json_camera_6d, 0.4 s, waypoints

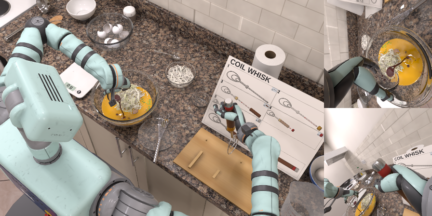R 159 4 1093, -92 -16 35, 34 -77 54, 0, tips 17 50 94, 19 33 59, 5 31 55. L -175 -66 1321, -51 27 81, -78 26 -57, 66, tips 13 4 105, 18 -76 105, 3 -72 105. Base. Camera 1197, -2 -58 -81
{"right": {"position": [0.159, 0.004, 1.093], "rotation": [-0.184, -0.617, -0.765, 0.344, -0.770, 0.538], "gripper": 0.000, "thumb": [0.017, 0.050, 0.094], "index": [0.019, 0.033, 0.059], "middle": [0.005, 0.031, 0.055]}, "left": {"position": [-0.175, -0.066, 1.321], "rotation": [0.367, 0.927, -0.077, -0.776, 0.259, -0.575], "gripper": 0.066, "thumb": [0.013, 0.004, 0.105], "index": [0.018, -0.076, 0.105], "middle": [0.003, -0.072, 0.105]}, "base": [0.000, 0.000, 0.000]}

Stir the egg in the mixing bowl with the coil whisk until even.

{"right": {"position": [0.159, 0.004, 1.093], "rotation": [-0.189, -0.617, -0.764, 0.344, -0.770, 0.537], "gripper": 0.000, "thumb": [0.021, 0.061, 0.087], "index": [0.018, 0.032, 0.055], "middle": [0.005, 0.035, 0.050]}, "left": {"position": [-0.167, -0.059, 1.313], "rotation": [0.214, 0.958, 0.194, -0.753, 0.288, -0.592], "gripper": 0.051, "thumb": [0.014, -0.021, 0.106], "index": [0.017, -0.056, 0.104], "middle": [0.004, -0.066, 0.104]}, "base": [0.000, 0.000, 0.000]}
